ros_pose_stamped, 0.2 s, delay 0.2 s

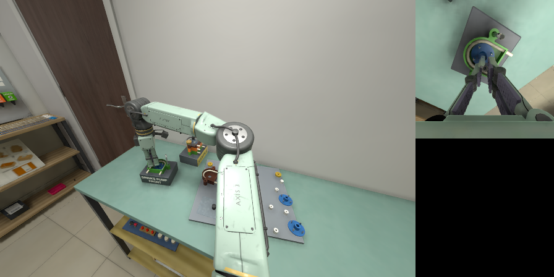R 594 442 903, 0 0 -100, -76 -64 0, 11. Base. Camera 239 34 1313, 79 32 -52, 37 -93 0
pose: {position: {x: 0.5943, y: 0.4417, z: 0.9027}, orientation: {x: 0.907, y: -0.422, z: 0.002, w: 0.001}}
gripper: {position: 0.0106}
base: {forward: 0.0000, left: 0.0000, turn_left: 0.000}

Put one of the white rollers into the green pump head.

pose: {position: {x: 0.5943, y: 0.4417, z: 0.8954}, orientation: {x: 0.907, y: -0.421, z: 0.002, w: 0.000}}
gripper: {position: 0.0079}
base: {forward: 0.0001, left: 0.0000, turn_left: 0.000}
